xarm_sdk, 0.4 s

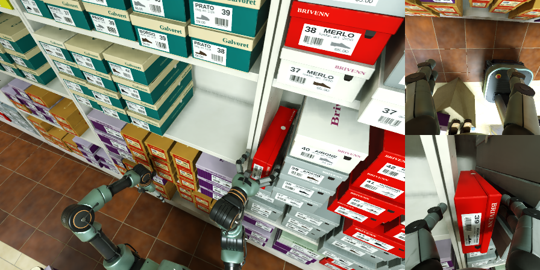R 535 -139 1144, 98 -16 -10, -16 -99 6, 97, tips 0 -57 146, 12 58 146, -12 56 147. L 410 363 649, 0 0 -100, 0 -100 0, 126, tips 0 75 145, 12 -74 147, -12 -74 147. Camera 54 -191 1886, 53 31 -79, 45 -89 -5
right.set_servo_cartesian([535.0, -139.1, 1144.3, 150.7, -83.5, 20.2])
right.set_gripper_position(652)
right.move_thumb(0.0, -56.7, 145.6)
right.move_index(11.5, 58.1, 146.3)
right.move_middle(-11.5, 56.2, 146.5)
left.set_servo_cartesian([410.2, 362.5, 649.2, 179.8, 0.2, 0.0])
left.set_gripper_position(850)
left.move_thumb(0.0, 75.1, 145.4)
left.move_index(11.5, -74.1, 146.5)
left.move_middle(-11.5, -74.1, 146.5)

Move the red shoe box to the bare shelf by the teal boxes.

right.set_servo_cartesian([547.7, -142.9, 1143.6, 153.0, -83.6, 18.3])
right.set_gripper_position(666)
right.move_thumb(0.0, -56.9, 145.3)
right.move_index(11.5, 60.9, 145.8)
right.move_middle(-11.5, 57.2, 146.5)
left.set_servo_cartesian([409.9, 361.9, 649.7, 179.9, 0.1, 0.0])
